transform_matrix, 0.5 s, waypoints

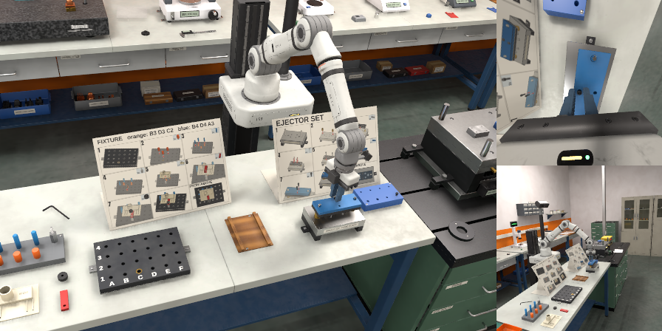R 676 47 121, 0 -1 -100, 97 24 0, 15. Base. Camera 1645 -670 1150, -72 29 -63, 32 95 8
matrix: -0.238 0.971 -0.002 0.676 0.971 0.238 -0.006 0.047 -0.006 -0.003 -1.000 0.121; gripper: 0.015
base: 0.000 0.000 0.000

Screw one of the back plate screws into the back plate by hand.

matrix: -0.974 0.226 0.004 0.675 0.226 0.974 -0.005 0.047 -0.005 -0.005 -1.000 0.121
base: 0.000 0.000 0.001
